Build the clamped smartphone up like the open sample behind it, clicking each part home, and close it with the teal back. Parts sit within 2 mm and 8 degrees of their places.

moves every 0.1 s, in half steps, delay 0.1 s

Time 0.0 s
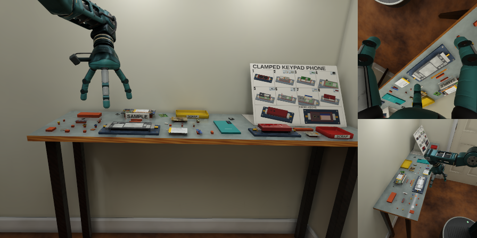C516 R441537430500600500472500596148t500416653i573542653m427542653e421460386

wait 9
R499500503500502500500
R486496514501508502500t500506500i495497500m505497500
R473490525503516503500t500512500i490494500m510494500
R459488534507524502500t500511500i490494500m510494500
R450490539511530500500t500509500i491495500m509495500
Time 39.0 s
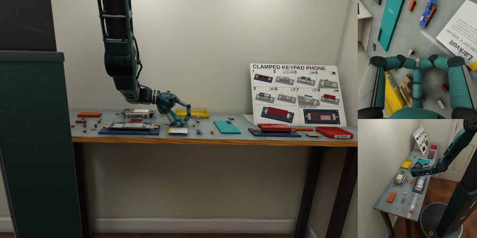C516 R507571481571570502430571498007t500488637i510506636m490506636e456508424

R503486501493494515500t500494500m494503500
R504494501490490521500i503502500
R504498501487486524500
R503500501487484528500
R503498503489484529500
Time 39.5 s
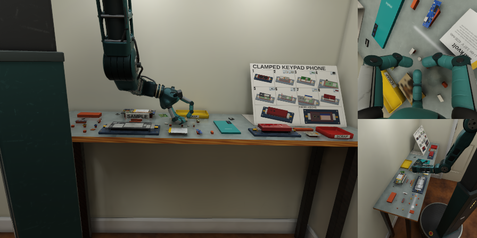C516 R508568481560580501420559488021t500481637i516509637m484509636e457510416

R505498502489484529500
R504500501489482529500
R505498502492480531500
R505498502494480530500
R505498502494480530500
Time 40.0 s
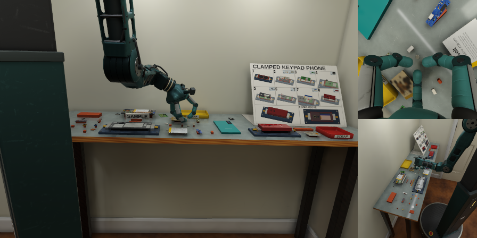C516 R508569482535594500411533469021t500481637i517510637m484509636e460510412

R505500502494480530500
R505500502496482529500
R503500503497484527500
R503500501499484522500
R503506501499488515500
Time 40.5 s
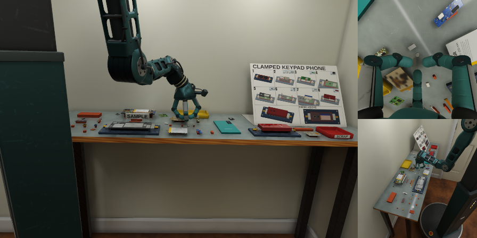C516 R508569482508600500412507453021t500481637i517510637m484509636e463510413

R500510500499494509500
R500508500
R500504500
hold
hold
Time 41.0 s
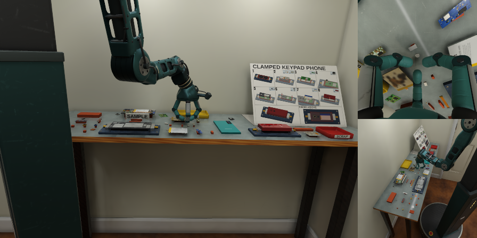C516 R508570483501600500414501448021t500481637i517510637m484509636e465510414

R500510500501500502500
R499520498
R500522500
R500518500
R500514500
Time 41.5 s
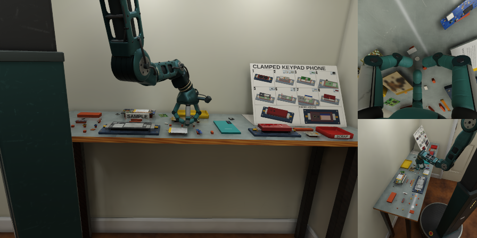C516 R508574483500600500414500448021t500481637i517510637m484509636e465510414

R500514500
hold
R500504500
Rt500503500i498499500m502499500
Rt500506500i496498500m504498500
hold
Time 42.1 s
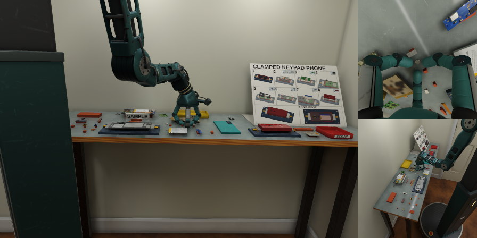C516 R508576483500600500414500448021t500482636i516509636m484509636e465510414

Rt500504500i496498500m504498500
Rt500500499i499499499m501499499
Rt500502498i496498497m503498497
Rt500503498i495497497m504498497
hold
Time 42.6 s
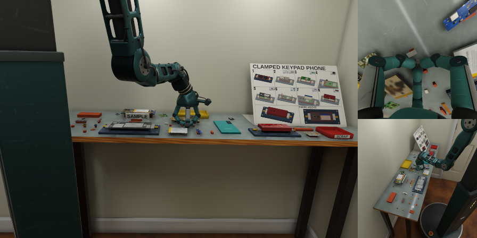C516 R508576482500600500414500448011t500487636i513508636m488507635e465510414

R500500500
Rt500503498i495497497
hold
R500498500
R500486500
R500474500
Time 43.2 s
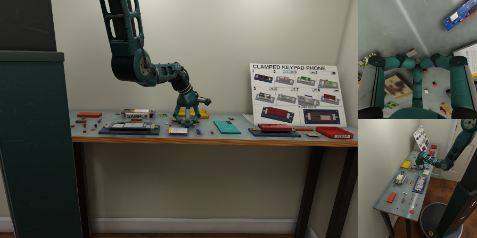C516 R508576482500600500414500448009t500487636i513507636m492505633e465510414

R500474500500506500500
R498480501500512500500
R498488501500518500500
R496496499500522500500
R496500499500526500500
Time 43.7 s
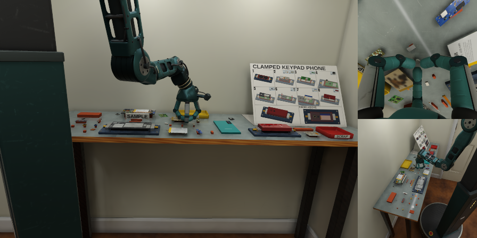C516 R508571482500600500411500455009t500487636i513507636m492505633e465510415

R496502499500530500500
R496500499500530500500
R496500499500530500500
R496500499498530501500
R496500499498530501500
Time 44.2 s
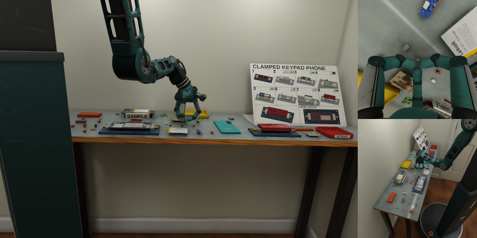C516 R507571482500600501403500477009t500487636i513507636m492505633e465509417

R496500499500530500500
R496500499500530500500
R496500499500530500500
R494500500500530500500
R496500499498530501500
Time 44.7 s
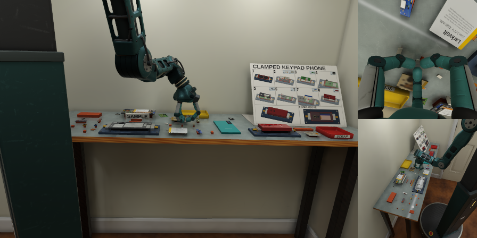C516 R506571482500600500400500508009t500487636i513507636m492505633e466508421

R496500499498530501500
R495500498500530500500
R496498499500528500500
R496500499500526500500
R496500499500524500500
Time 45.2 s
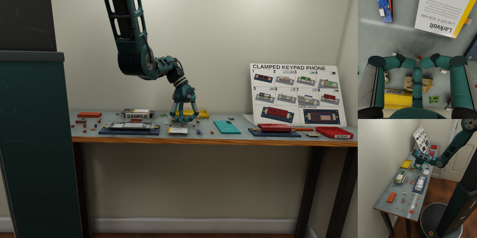C516 R504571482500600500406500535009t500487636i513507636m492505633e467506426

R497502499500518500500
R498504501500510500500
hold
R500502500
hold
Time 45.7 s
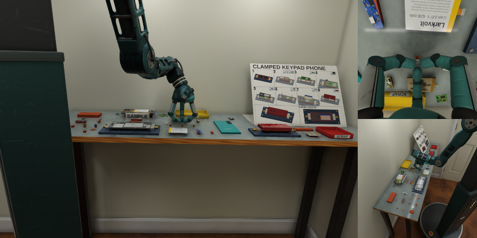C516 R504571482500600500412500548009t500487636i513507636m492505633e467505428

hold
R500506500500502500500
R499510498
R499512498
R501510497
R502506499
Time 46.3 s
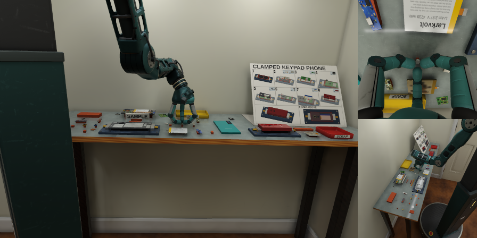C516 R504573481500600500413500549009t500487636i513507636m492505633e467505428

Rt500502498i497497497
Rt500501499i499499499
Rt500499500i501500500
Rt500499500i501501500m499501500
Rt500497500i502501500m498501500
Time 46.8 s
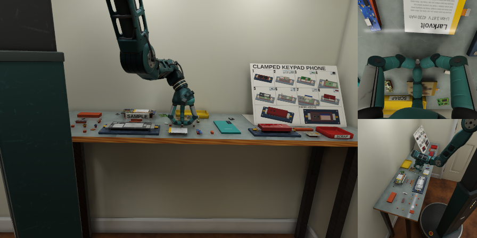C516 R504574481500600500413500549009t500486636i513508636m492505633e467505428

Rt500496500i503502500m494503501
Rt500496500m494503502
Rm495503502
Rm497502502
R500498500
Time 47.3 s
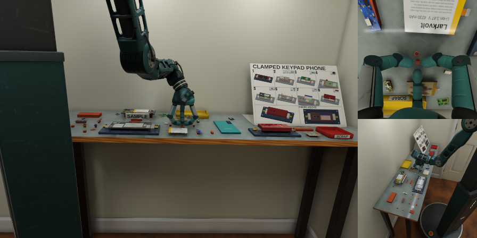C516 R504574481500600500413500549019t500482636i516509636m486508635e467505428

R500494500
R500488500
R500486500
R500486500
R500488500
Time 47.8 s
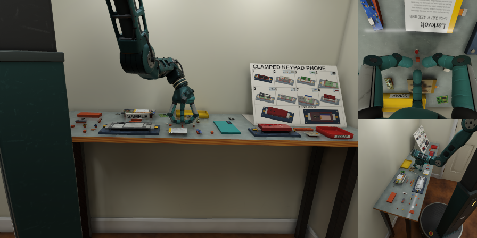C516 R504572482500600500413500549020t500481636i516509636m485509636e467505428

hold
R500498500
hold
hold
R499486498498496501500t500504501i496498501m503498501
R499474498498488501500t500506497i493496496m507496496
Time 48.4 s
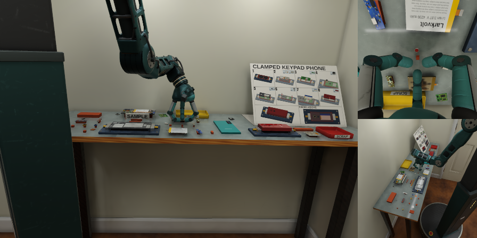C516 R504570481500600500413500549020t500481636i516509636m485509636e467505428

R501476496497476499500t500502500i499499500m501499500
R502486493497462499500t500503498i495497497m505497497
R501492491496450499500t500509495i488493492m512493492
R500494489496444499500t500501500i498499500m501499500
R501492491496440499500t500497503i504502504m496502504
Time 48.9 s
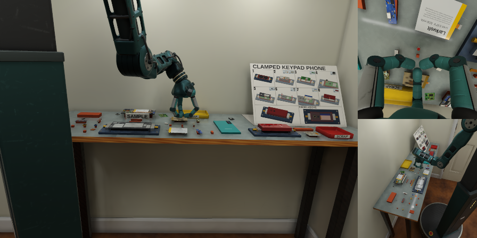C516 R504566480501600498404501528009t500486635i511506634m489506634e465507423

R501492491494438502500t500495504i505503504
R500494489494440502500
R500494489494442502500
R501494491496450501500
R502496493496460501500
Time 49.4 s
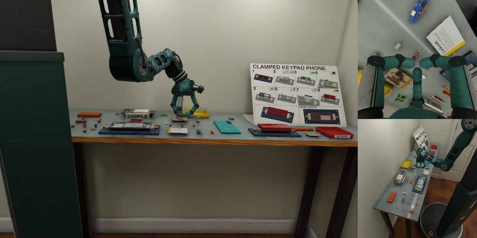C516 R504564477502600493405500469011t500486637i512507636m488507637e463510414

R501506496496474501500
R499514498498486501500
hold
hold
R500500500
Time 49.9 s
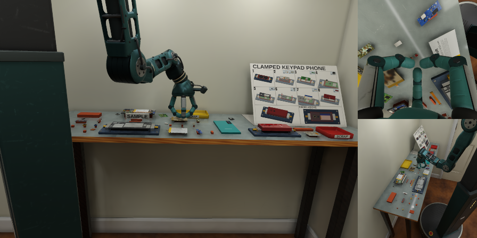C516 R504565476503600491414498449012t500486637i512507636m488507637e462510411

hold
R500504500
R500514500501498502500
R500526500
R500532500499500503500
R500532500499500504500
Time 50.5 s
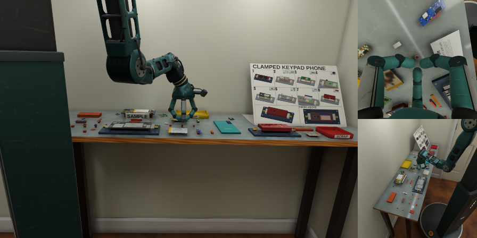C516 R504569476502600491415497448012t500486637i512507636m488507637e462510411

R501528502
R502522499
R502518499
R499516498
R499510498
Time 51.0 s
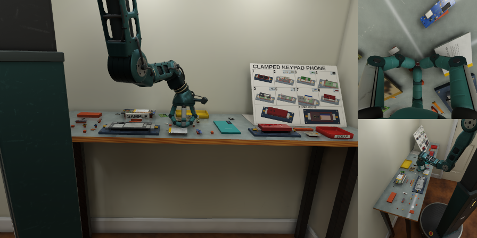C516 R504575476500600491415496448011t500486637i512507636m488507637e463510412

R499506498
hold
Rt500503500i498499500m502499500
Rt500505500i496498500m504498500
hold
Rt500504500i496498500m504498500
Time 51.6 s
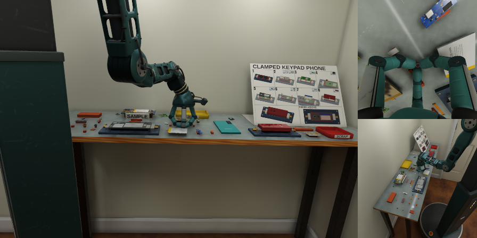C516 R504576476500600492415496448007t500488636i511506636m490506636e463510412

Rt500500499i499499499m501500500
Rt500502498i496498497m503498497
Ri495497496m504498497
Rm504498497
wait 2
R499488498
R499472498
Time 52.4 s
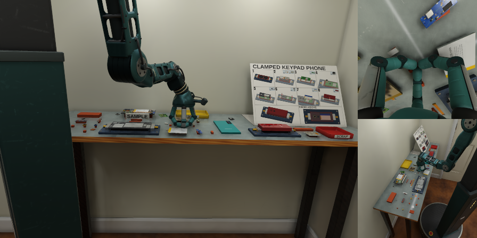C516 R504576476500600492415496448005t500490636i510506637m491505636e463510412

R498462501
R496460501
R489464498
R477472496
R461484493503500501500
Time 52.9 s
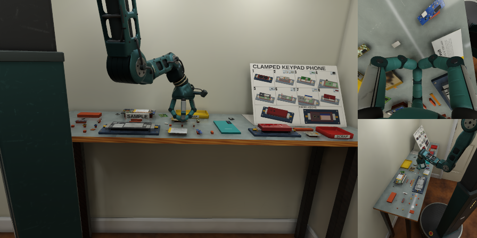C516 R503567476501600492415496448005t500490636i510506637m491505636e462511411

R447492489
R429494487504500501500
R414494485506500500500
R407494483506500500500
R407494483505500502500
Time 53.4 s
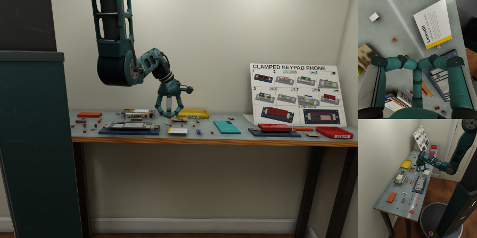C516 R487564473501600495415498448005t500490636i510506637m491505636e458512402

R418494485505500502500
R432496489
R457506492503500501500
R477514496
R491512499
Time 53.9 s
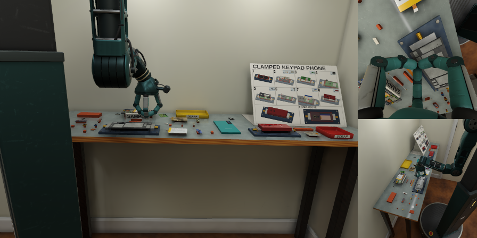C516 R467563470501600500415500448005t500490636i510506637m491505636e457512395

R498504501
hold
hold
R500510500
R501520502
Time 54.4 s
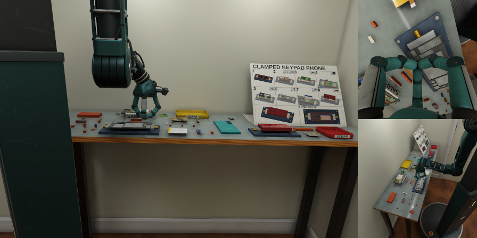C516 R466565470500600500415500448005t500490636i510506637m491505636e457512395

R501520502500502500500
R501514502
R501510502
R500510500t500501500i496498497m503498498
Ri499499499m501499499
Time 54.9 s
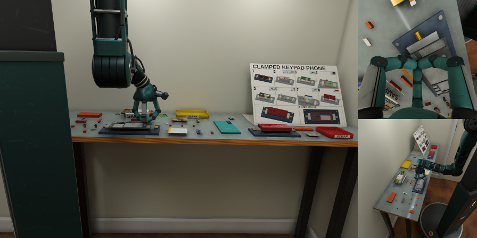C516 R466569470500600500414500449005t500490636i510506637m491505636e457512396

Rt500499500i501500500m499500500
R500500500t500499499i502501500m499501500
Rt500497499i502501500m498501500
Rt500495500i504502500m496502500
hold
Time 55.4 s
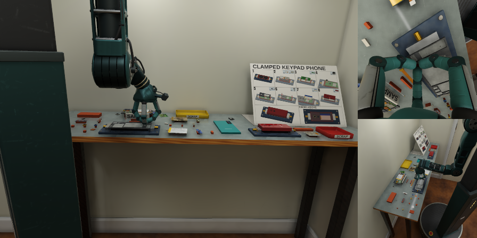C516 R466570470500600500414500449008t500488635i511506636m489506636e457512395

hold
hold
hold
R500494500t500500501
R500488500t500503501i498499500m502499501
R500490500t500505500i496497500m504498500
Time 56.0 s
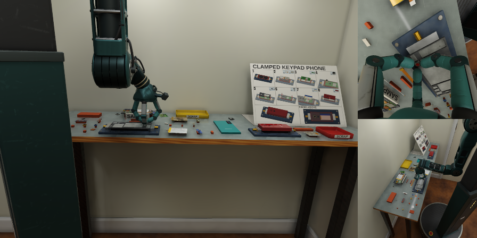C516 R466569470500600500414500448015t500484636i514508637m487508636e457512395

Rt500505500
R500502500t500505500i496497500m505497500
Rt500504500i495497500m504498500
R499502498t500505500m504498500
R499504498t500504500i495497500m505497500
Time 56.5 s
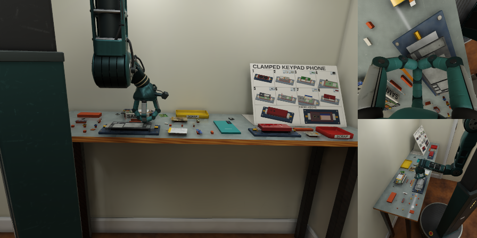C516 R466568470500600500414500449002t500491637i509505637m492505637e457512395

R499508498t500502499i497498498m503498498
R499512498t500503498i496497497m504497497
R499516498t500512490i484491485m516491485
R499522498t500520483i475485473m525485473
R499526496t500525476i470483463m530483463
